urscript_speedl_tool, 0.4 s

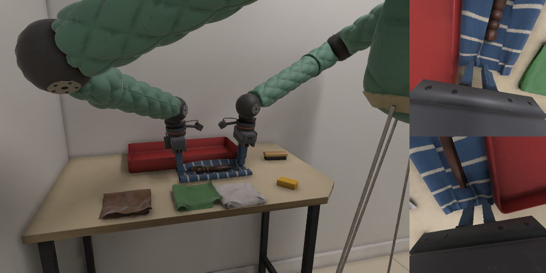R 136 386 1018, -8 99 6, -21 -7 97, 19. L -90 385 954, 5 99 9, 22 8 -97, 19. Base. Camera 417, 0 28 96, 100 0 0

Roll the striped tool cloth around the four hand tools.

speedl(in_tool([-0.003, -0.003, 0.025, 0.00, 0.00, 0.00]), a=5) # right
rq_move(210) # right
speedl(in_tool([-0.002, 0.002, 0.026, 0.00, 0.00, 0.00]), a=5) # left
rq_move(211) # left
set_base([0.000, 0.000, 0.000])
